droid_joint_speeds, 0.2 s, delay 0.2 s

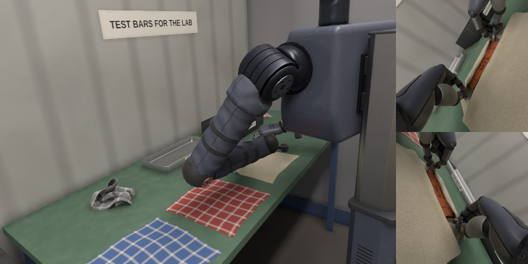R joints 4 48 -33 108 56 -20 -34, 492 -179 28, 47 15 -87, 50 76 41, 0, tips 18 46 123, 20 61 124, 6 51 126, -13 51 122, -28 53 109. L joints 32 22 -88 111 -31 -85 68, 434 2 28, 48 16 -86, -85 33 -41, 0, tips 15 -46 124, 17 -59 124, 6 -45 63, -10 -43 56, -22 -42 51. Torso joints 759. Base. Camera -385 728 530, 79 -52 -31, -57 -82 -9

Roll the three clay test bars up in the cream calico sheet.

[-0.10, 0.05, 0.04, 0.06, -0.03, 0.04, 0.02, 1.00, 0.000, 0.000, 0.000, 0.000, 0.000, 0.000, 0.000, 0.000, 0.000, 0.000, 0.000, 0.000, 0.000, 0.000, 0.000, -0.04, -0.02, -0.02, 0.02, -0.05, -0.05, -0.01, 1.00, 0.000, 0.000, 0.000, 0.000, 0.000, 0.000, 0.000, 0.000, 0.000, 0.000, 0.000, 0.000, 0.000, 0.000, 0.000, 0.000, 0.000, 0.000, 0.00]
